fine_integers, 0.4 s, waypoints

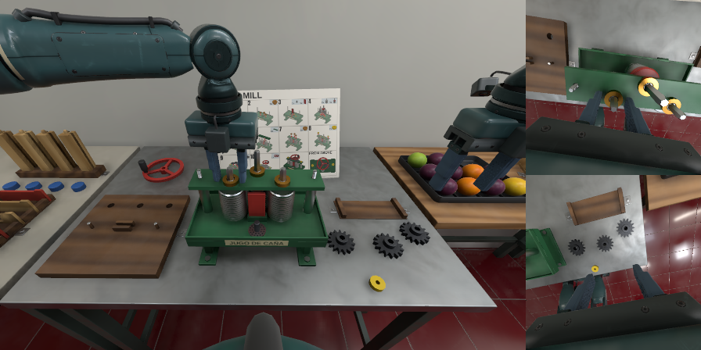R 383 -337 211, 0 0 -100, 0 -100 0, 68. L 433 66 187, 0 -1 -100, -10 -99 1, 41. Base. Head 0 38. Camera 116 0 434, 79 0 -61, 0 -100 0
38318,-33695,21116,-31393,23,-67,6775,43328,6579,18739,31297,-1615,-71,4069,0,0,0,16,6599

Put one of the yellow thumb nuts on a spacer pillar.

38324,-33723,21129,-31393,22,-72,6775,43204,6962,22670,31314,-1631,-74,4069,-1,1,1,1,6598
